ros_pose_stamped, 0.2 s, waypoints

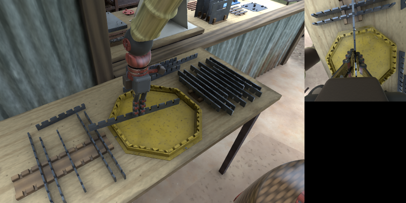R 607 132 116, 0 3 -100, 100 -7 0, 6. Base. Camera 141 358 662, 61 -38 -69, -50 -86 3
pose: {position: {x: 0.6066, y: 0.1316, z: 0.1161}, orientation: {x: -0.733, y: -0.680, z: -0.011, w: 0.011}}
gripper: {position: 0.0056}
base: {forward: 0.0000, left: 0.0000, turn_left: 0.000}

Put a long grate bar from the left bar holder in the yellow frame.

pose: {position: {x: 0.6114, y: 0.0774, z: 0.1142}, orientation: {x: -0.689, y: -0.725, z: -0.009, w: 0.010}}
gripper: {position: 0.0001}
